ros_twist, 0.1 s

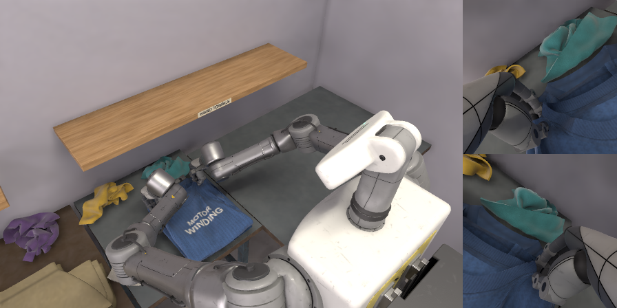R 756 -90 59, -13 2 -99, 99 -7 -13, 0, tips 19 51 128, 24 66 134, 7 64 133, -11 64 131. L 756 104 59, -12 -1 -99, -99 -6 12, 0, tips 18 -47 130, 24 -62 133, 7 -65 133, -11 -64 132. Base. Camera -101 453 1139, 57 -47 -67, -64 -77 0

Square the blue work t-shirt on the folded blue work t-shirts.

right_twist: {linear: {x: -0.003, y: -0.004, z: 0.009}, angular: {x: 0.00, y: 0.03, z: -0.01}}
right_gripper: {position: 0.000}
right_thumb: {thumb_x: 0.004, thumb_y: 0.022, thumb_z: -0.010}
right_index: {index_x: 0.002, index_y: -0.011, index_z: 0.002}
right_middle: {middle_x: 0.000, middle_y: 0.000, middle_z: 0.000}
right_ring: {ring_x: 0.000, ring_y: 0.000, ring_z: 0.000}
left_twist: {linear: {x: 0.003, y: 0.002, z: 0.008}, angular: {x: 0.02, y: 0.08, z: 0.00}}
left_gripper: {position: 0.000}
left_thumb: {thumb_x: 0.002, thumb_y: -0.023, thumb_z: -0.013}
left_index: {index_x: -0.004, index_y: 0.011, index_z: -0.006}
left_middle: {middle_x: 0.000, middle_y: 0.011, middle_z: -0.001}
left_ring: {ring_x: 0.000, ring_y: 0.011, ring_z: 0.000}
cmd_vel: {linear: {x: 0.000, y: 0.000}, angular: {z: 0.00}}
